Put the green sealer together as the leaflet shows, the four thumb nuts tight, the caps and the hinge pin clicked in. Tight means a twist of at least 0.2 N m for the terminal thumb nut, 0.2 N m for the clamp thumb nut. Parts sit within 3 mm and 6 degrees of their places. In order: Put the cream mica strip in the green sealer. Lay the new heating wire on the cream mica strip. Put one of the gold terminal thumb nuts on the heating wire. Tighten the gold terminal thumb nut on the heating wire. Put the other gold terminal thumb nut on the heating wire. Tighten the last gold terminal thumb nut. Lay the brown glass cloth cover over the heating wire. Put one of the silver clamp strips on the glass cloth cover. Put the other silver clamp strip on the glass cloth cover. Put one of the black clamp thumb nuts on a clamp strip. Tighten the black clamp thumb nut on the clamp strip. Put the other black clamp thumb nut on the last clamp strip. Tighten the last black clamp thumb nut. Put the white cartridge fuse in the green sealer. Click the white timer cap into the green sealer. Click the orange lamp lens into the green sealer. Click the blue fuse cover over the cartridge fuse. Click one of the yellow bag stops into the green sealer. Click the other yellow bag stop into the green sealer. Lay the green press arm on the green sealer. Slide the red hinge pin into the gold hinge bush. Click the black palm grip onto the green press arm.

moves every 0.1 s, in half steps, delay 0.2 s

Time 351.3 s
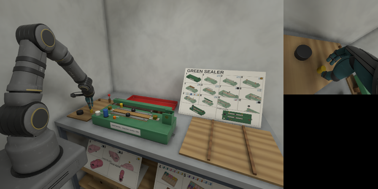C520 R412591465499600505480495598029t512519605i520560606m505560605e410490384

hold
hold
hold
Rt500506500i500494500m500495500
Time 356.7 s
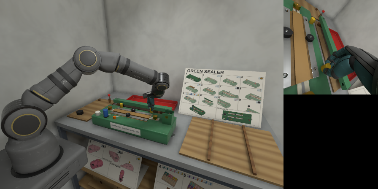C520 R509582434499600505476495597010t513528604i520550606m505550605e449509384

hold
Rt501510497i499494498m500496498
Rt500504499i500498499m500499499
Rt500499500i500501500m500501500
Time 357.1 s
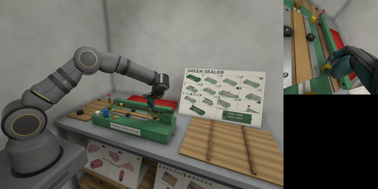C520 R509583434499600505476495597010t512527604i520550606m505550605e449510384

Rt500499500i500501500m500501500
R500498500t500498500i499502500m500502500
Rt500498500i500503500m500502500
Rt500497500i500504500m500503500
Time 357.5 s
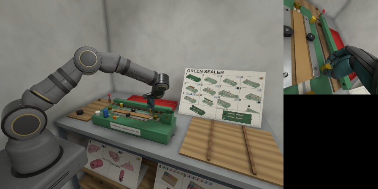C520 R509583434499600505476495597014t512525605i521552606m506552605e449510384

hold
Rt500499500m500502500
Ri499501500
hold
R500498500
R500494500
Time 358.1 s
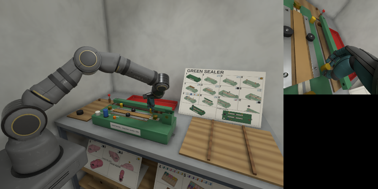C520 R509583434499600505476495597021t512523604i520556606m506555605e449510384

R500482500
R500472500500498500500e493494504
R500474500
R500484500
hold
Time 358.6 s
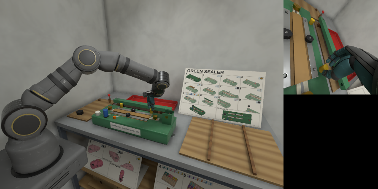C520 R509580433499600505475495597021t512523605i520556606m506555605e448509384

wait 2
Rt501503500i500496499m500497500
R500502500t501505500i500493499m500495500
Rt500505500i500494500
Rt500505500i500496500m500495500
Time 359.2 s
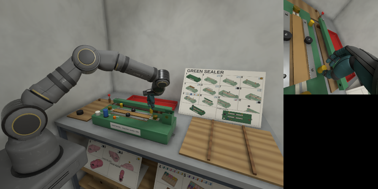C520 R509579433499600505475495597020t512523605i520555606m506555605e448509385

R500502500t500505500i500496500m500496500
R500504500t500502499i500498499m500498499
R500506500t501507498i499496499m500497499
R502508499t500501500i500499500m500499500
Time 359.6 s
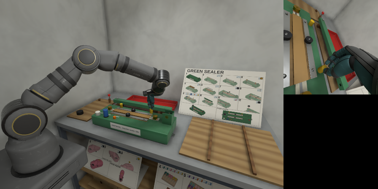C520 R509579433499600505475495597007t513529605i520549605m506549605e448509385

R502512499t500506499i500498500m500497500
R500514500t501508497i500496499m499496498
R500518500t501511496i499495498m499495498
R500522500t501509496
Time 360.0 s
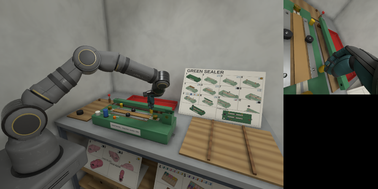C520 R509580433499600505475495597001t513533604i520546605m506547605e448509385

R501522502t501505498i499496498m500499500
Rt501503499i499497499m500502501
R503508501t501504499
R503494501t501505498i499497499m500501500
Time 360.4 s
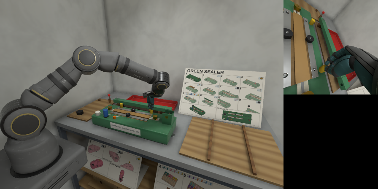C520 R508580433499600506475494597000t512534603i520547605m505542603e449509385

R503476501t501506498i499496499
R501462502t501508498m500499500
R500464500m500498499
Rt501506498i500497499
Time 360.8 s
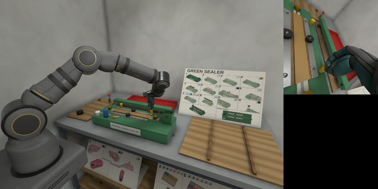C520 R509580433499600505475495597000t513536602i519545604m505544603e448509385

Rt500494502i501502501m501503502
Rm501503502
hold
hold
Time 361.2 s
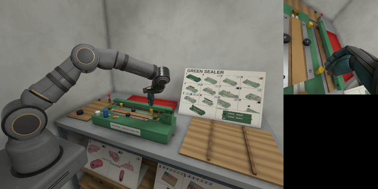C520 R509575433499600505475495597000t513537603i520545605m505544604e448508384

R482502525500512500500t500494500i500506500m500506500
R465504550500522500500t500489500i500511500m500511500
R443506579500534500500t500484500i500516500m500516500
R432506593498542501500t500482500i500518500m500518500
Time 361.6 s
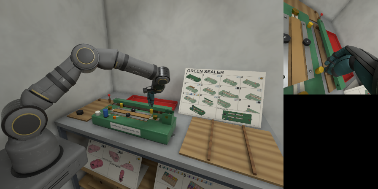C520 R508575434499600505476495597004t513531604i520547605m506548605e447507384

R425508600498546501500t500485500i500515500m500514500
R424508602498548501500i500509500
R422508603499548498500e425486534
R424508605499548498500
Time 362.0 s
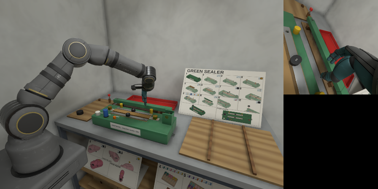C520 R499577448499600504497496600042t513513605i520567605m506567605e437502388

R424508605499548498500
R426510601500548500500
R437512585500540500500
R452514564502530499500
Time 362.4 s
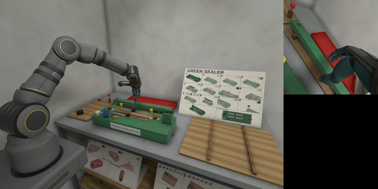C520 R486578465501600503525497597050t513508604i520571606m506570605e426501394

R472512538502518499500
hold
hold
hold
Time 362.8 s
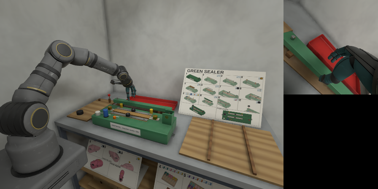C520 R477580477501600503543497590050t513508604i520571606m506570605e417504400

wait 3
R502500499
hold
hold
R522508489
R541516482
